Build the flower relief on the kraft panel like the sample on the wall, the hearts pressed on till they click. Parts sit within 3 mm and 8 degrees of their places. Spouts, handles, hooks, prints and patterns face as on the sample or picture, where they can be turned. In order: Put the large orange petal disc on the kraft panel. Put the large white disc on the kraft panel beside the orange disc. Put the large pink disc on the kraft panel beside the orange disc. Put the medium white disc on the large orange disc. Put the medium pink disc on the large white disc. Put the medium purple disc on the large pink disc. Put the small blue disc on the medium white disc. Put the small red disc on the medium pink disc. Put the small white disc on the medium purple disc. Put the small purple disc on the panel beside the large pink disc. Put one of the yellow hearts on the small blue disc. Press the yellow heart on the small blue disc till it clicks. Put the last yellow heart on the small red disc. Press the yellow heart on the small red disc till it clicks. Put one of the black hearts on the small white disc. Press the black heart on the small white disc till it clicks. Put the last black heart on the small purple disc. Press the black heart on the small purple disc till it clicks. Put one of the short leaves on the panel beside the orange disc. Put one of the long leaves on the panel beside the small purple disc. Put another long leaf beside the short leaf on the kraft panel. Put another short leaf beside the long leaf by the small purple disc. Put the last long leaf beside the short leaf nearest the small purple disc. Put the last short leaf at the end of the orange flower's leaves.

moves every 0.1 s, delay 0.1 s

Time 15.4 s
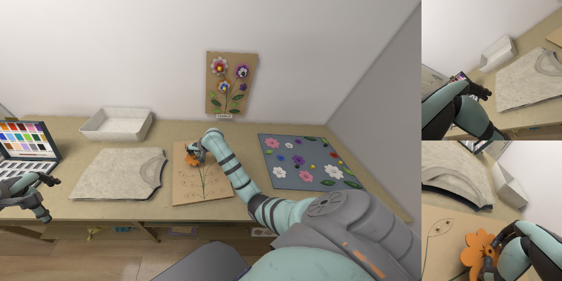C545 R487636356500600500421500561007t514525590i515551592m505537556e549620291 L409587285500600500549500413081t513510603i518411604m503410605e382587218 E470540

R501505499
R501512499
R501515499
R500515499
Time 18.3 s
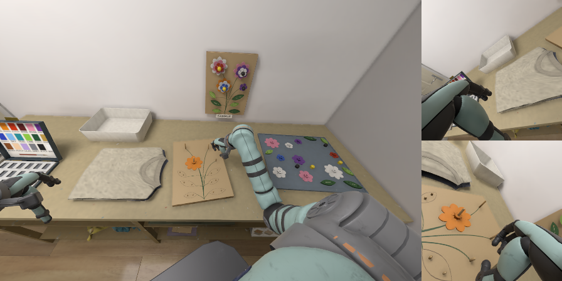C545 R519626356499600500442499582018t513518591i514560592m505537562e562622285 L409587285500600500549500413081t513510603i518411604m503410605e382587218 E470540

R555499498500515499500
R555500498500514500500
R555500498500514500500
R555499498500515499500e517498486
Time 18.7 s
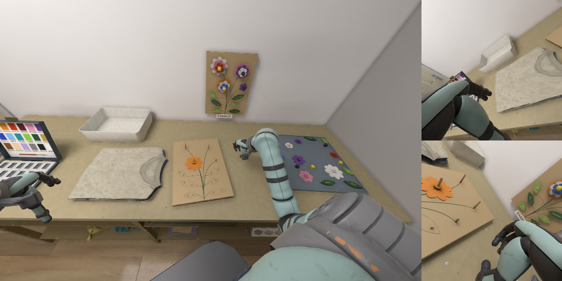C545 R543627355499600500462499592018t513518591i514560592m505537562e572622277 L409587285500600500549500413081t513510603i518411604m503410605e382587218 E470540

R555499498500515499500e515498487
R554499498500514499500e516497488
R554499497500514499500e516496489
R554499496500515500500e515496490
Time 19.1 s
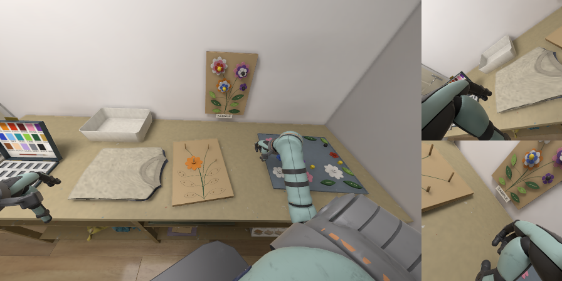C545 R567627355499600500483499599018t513518591i514560592m505537562e580621271 L408587285500600500549500413081t513510603i518411604m503410605e382587218 E470540

R554499496500515500500e514495492
R554498496500514499500e513494493
R554499496500515499500e512494495
R554499495500515499500e512494496
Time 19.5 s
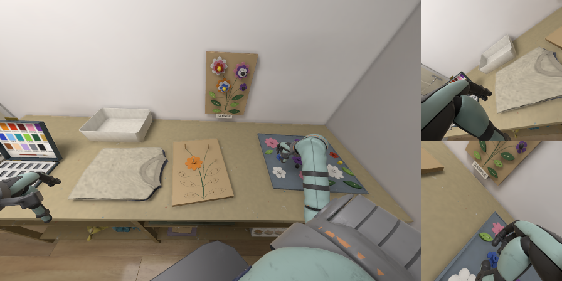C545 R591627353499600500505500600018t513518591i514560592m505537562e586619267 L408587285500600500549500413081t513510603i518411604m503410605e382588218 E470540

R554499495500515499500e512494498
R553500496500514499500
R553501496500514499500
R554502496500515499500
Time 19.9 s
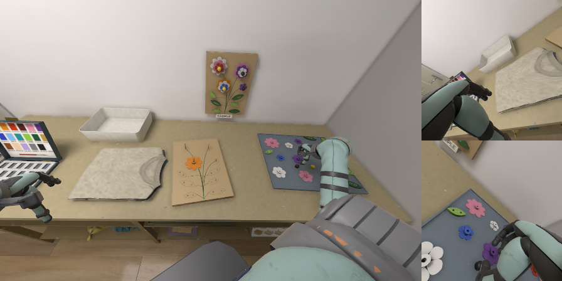C545 R615627351499600500527500596018t513518591i514560592m505537562e592616265 L408587285500600500549500413081t513510603i518411604m503410605e382588218 E470540

R554504496500515499500
R553505496500515499500
R553505497500515499500
R553506498500515499500
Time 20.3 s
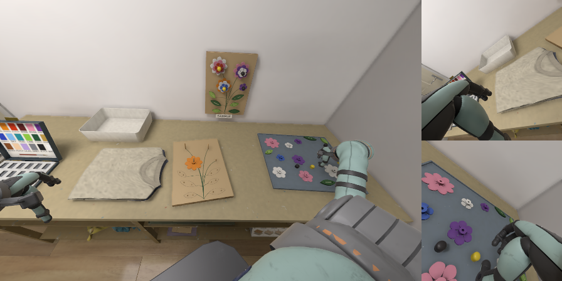C545 R639629349499600500549500587018t513518591i514560592m505537562e598612267 L408587285500600500549500413081t513510603i518411604m503410605e382588218 E470540

R553507498500514499500
R551507497501514499500
R545508497501513499500
R528512498500508498500
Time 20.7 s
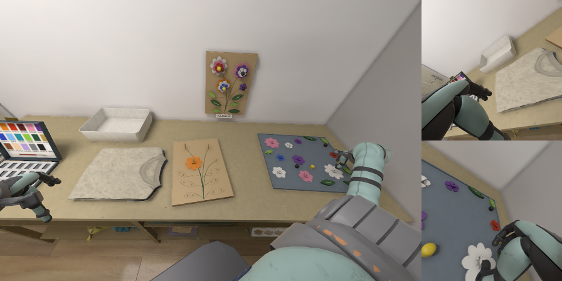C545 R662633348499600501566500575018t513518591i514560592m505537562e604605272 L408587285500600500549500413081t513510603i518411604m503410605e382588218 E470540

R512514499
R503509499500501499500
hold
hold
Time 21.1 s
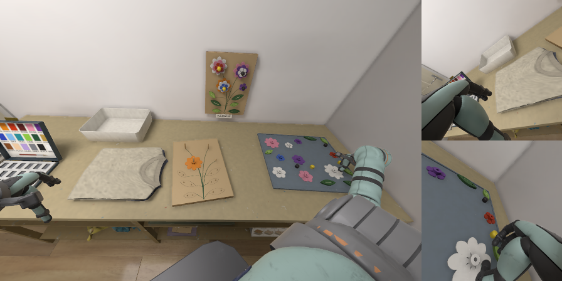C545 R668638348500600500570500571018t513518591i514560592m505537562e606602275 L408587285500600500549500413081t513510603i518411604m503410605e382588218 E470540

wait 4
R499498499
hold
R499498499
hold
hold
R500505499
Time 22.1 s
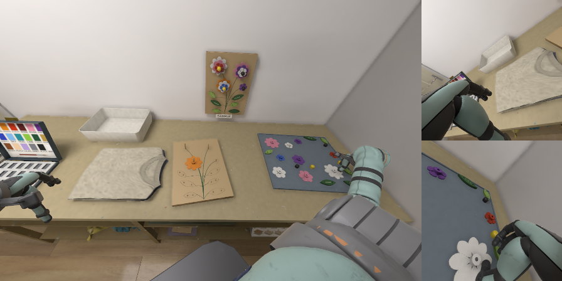C545 R668638348500600500570500572018t513518591i514560592m505537562e606602275 L408587285500600500549500413081t513510603i518411604m503410605e382588218 E470540

R500512499
R499516499
R499516499
R500513499
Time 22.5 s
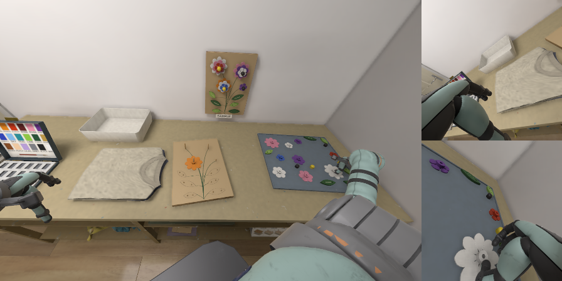C545 R668644348500600500570500571018t513518591i514560592m505537562e605603275 L408587285500600500549500413081t513510603i518411604m503410605e382588218 E470540

R500509498
hold
R499500499
Rt501503500i500497500
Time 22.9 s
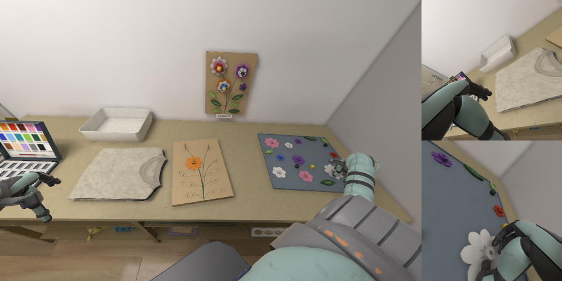C545 R668648348500600500570500572018t513518591i514560592m505537562e604604275 L408587285500600500549500413081t513510603i518411604m503410605e382588218 E470540

Rt501505500i501495500
hold
Ri500495500
Rt499497499i500495500
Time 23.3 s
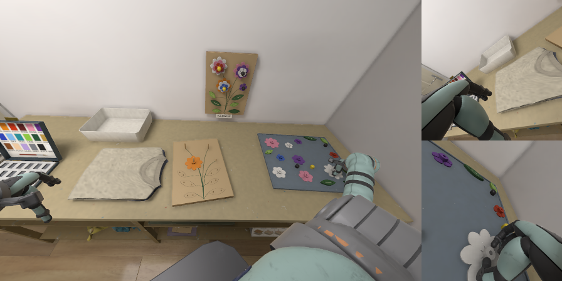C545 R668648348500600500570500572011t514522591i515556591m505537562e604604275 L408587285500600500549500413081t513510603i518411604m503410605e382588218 E470540

Ri500495500
Rt500497500i501495500
Ri500495500
Ri500495500
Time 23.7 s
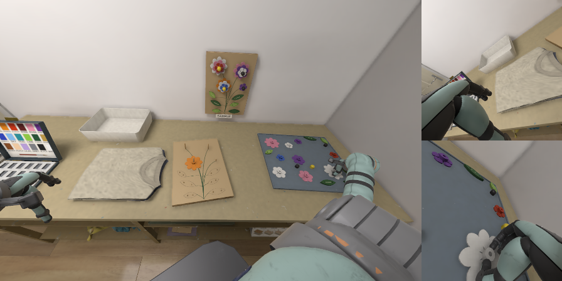C545 R668648348500600500570500572011t514519590i515550591m505537562e604604275 L408587285500600500549500413081t513510603i518411604m503410605e382588218 E470540

Ri501495500
Rt500503499i500499499
Rt500505499i500498498m500500497
hold
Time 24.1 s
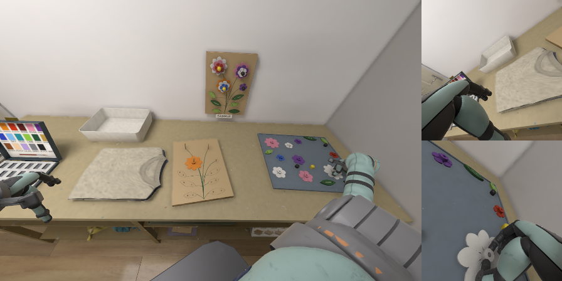C545 R668648348500600500570500572010t514520591i515547592m505537562e604604275 L408587285500600500549500413081t513510603i518411604m503410605e382588218 E470540

R500498499t500504499i501496498
Rm500500497
hold
hold
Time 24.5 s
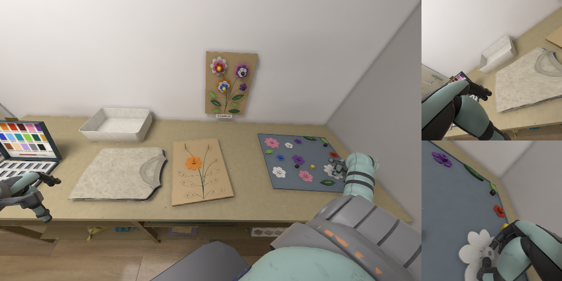C545 R668648348500600500570500572008t514522591i515549592m506537558e604604275 L408587285500600500549500413081t513510603i518411604m503410605e382588218 E470540

R500497499m500500497
R500496499
R500490499
R499483499
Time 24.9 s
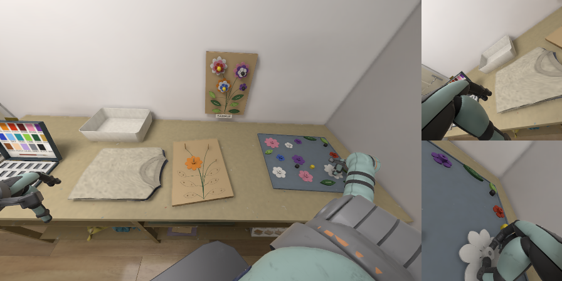C545 R668647348500600500570500572008t514523591i516549592m506537555e604604275 L408587285500600500549500413081t513510603i518411604m503410605e382587218 E470540

R495472499500499500500
R488463500500498500500e498502499
R472468503500496500500
R457479506500493500500
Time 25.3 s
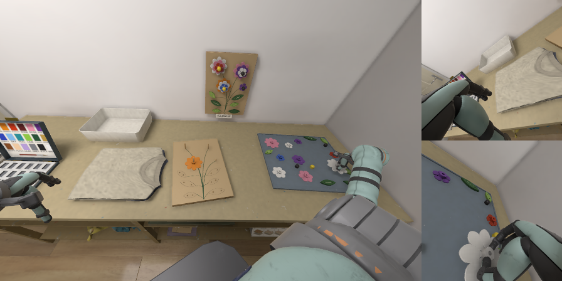C545 R664635349500600500568499573008t514523591i516549592m506537555e604604274 L408587285500600500549500413081t513510603i518411604m503410605e382588218 E470540

R450486507500492500500
R448490507500492501500
R447492507500491501500
R447493507500491501500
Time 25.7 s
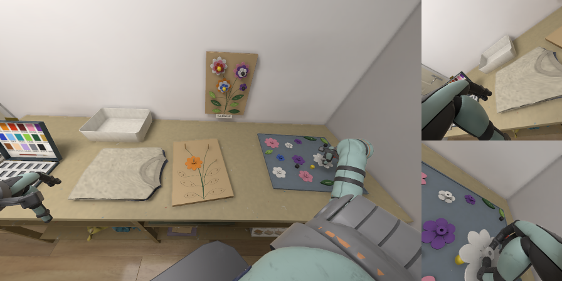C545 R642630352501600501559499581008t514523591i516549592m506537555e597611272 L408587285500600500549500413081t513510603i518411604m503410605e382588218 E470540

R447493508500492501500
R447494508500491501500
R447495508500491501500
R447496507500491501500
